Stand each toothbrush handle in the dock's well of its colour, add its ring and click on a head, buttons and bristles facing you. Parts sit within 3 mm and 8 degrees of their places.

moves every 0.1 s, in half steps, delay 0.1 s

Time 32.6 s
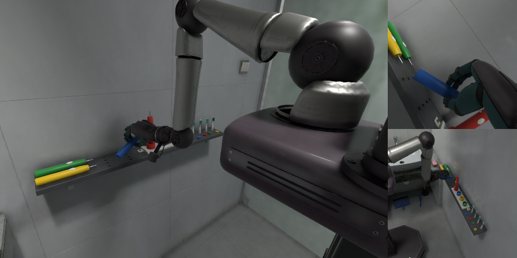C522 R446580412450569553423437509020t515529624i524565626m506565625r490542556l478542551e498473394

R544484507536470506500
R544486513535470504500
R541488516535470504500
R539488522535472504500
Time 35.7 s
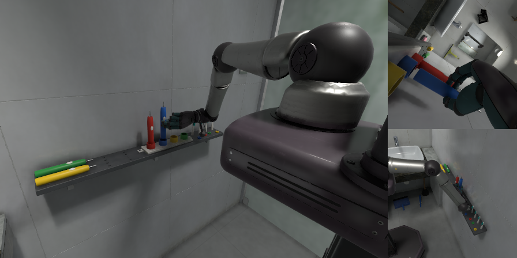C522 R470573451401505513487500401020t516529624i524565626m506565625r490543556l478542551e528499416

hold
hold
R501504498
R501512496503500499500
R501522496
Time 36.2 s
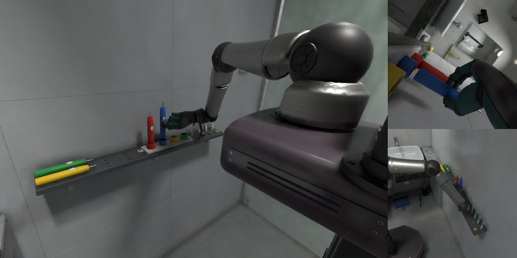C522 R470573451401505513487500401020t516529624i524565626m506565625r490543556l478542551e528499416

R501530496
R501532498
R501528498
R501522498
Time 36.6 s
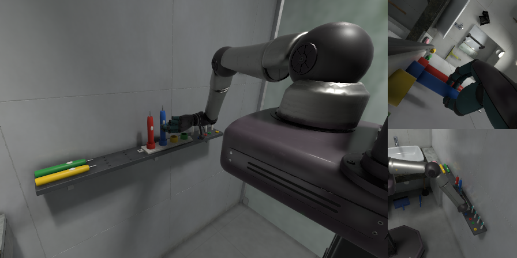C522 R470578451401505513487501401020t516529624i524565626m506565625r490543556l478542551e528503416

R501516498
hold
hold
hold
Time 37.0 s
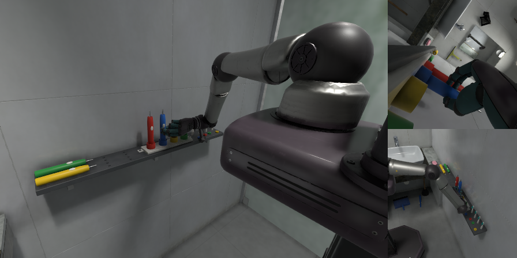C522 R470581451401505513487501401020t516529624i524565626m506565625r490543556l478542551e528507416

Rt502518495i498489497m500492497
Rt501506499i499496499m500497499
R501496498t500499500i500501500m500501500
R503494497t500497500i500503500m500503500
R520494492t500496500i500505500m500505500
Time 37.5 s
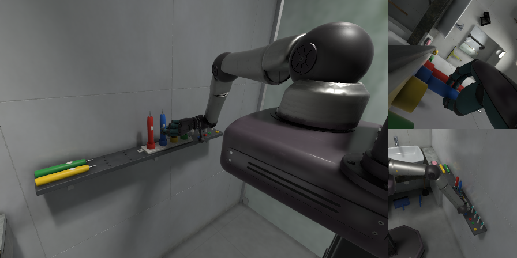C522 R470581451401505513487501401024t516527625i524566626m506566625r490543556l478542551e528507416

R538496483t500496500i500505500m500505500r500499502l500499504
R551498475498502499500i500503500m500503500r500498506l500499503
R549500468494504500500t500499500r500499504l501498505e525474509
R529500459485510499500l500500503e528468510
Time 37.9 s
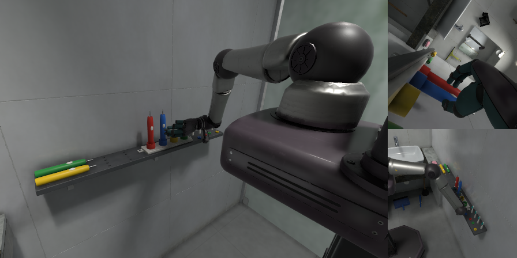C522 R476581448401505514486501401033t515523625i524571626m506571625r490541560l478540554e529504416

R504500453477516498500r500500502l500500503
R477502445472522496500l500500503
R459500441468526495500r500500502l500500502
R452500439465528496500r500500502l501500501
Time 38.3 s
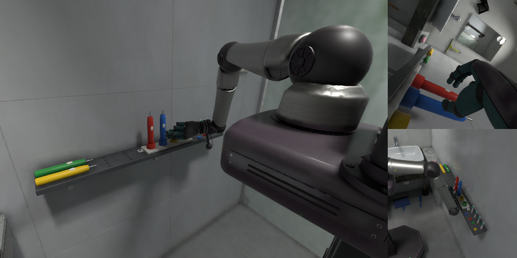C522 R476581441403509523476488404033t515523625i524571626m506571625r490541563l478540558e532499417

R450502438463528496500r500500502l501500501
R451502440463530496500
R449502440463530496500r500500501l500499501
R448500442463530496500r500499501
